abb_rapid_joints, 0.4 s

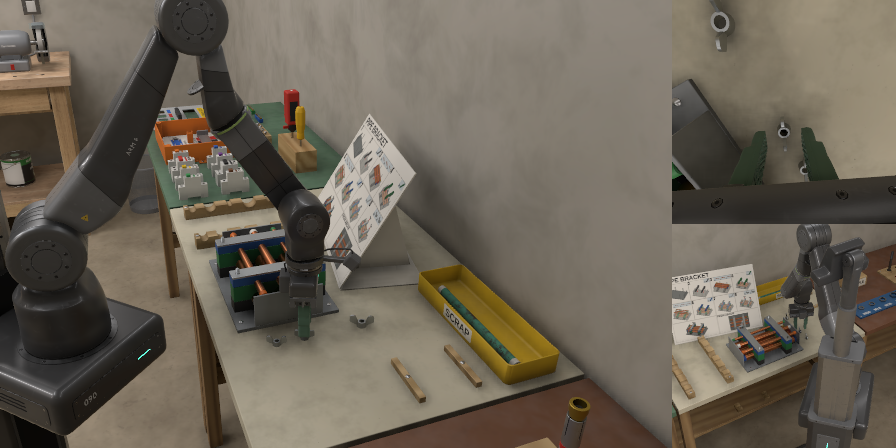R joints -44 43 103 0 34 20, 403 242 34, 0 0 -100, 41 -91 0, 34. Torso joints 517. Base. Camera 851 -603 724, -37 81 -45, 91 42 2
MoveAbsJ [-44.1,43.0,103.4,0.0,33.6,19.8], vmax, fine, tool0;
g_MoveTo 33.8;
Set_torso [516.8];
Set_base [0.0,0.0,0.0];

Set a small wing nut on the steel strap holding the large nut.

MoveAbsJ [-44.1,45.5,103.5,0.0,30.9,19.8], vmax, fine, tool0;
Set_base [-0.1,0.1,0.0];
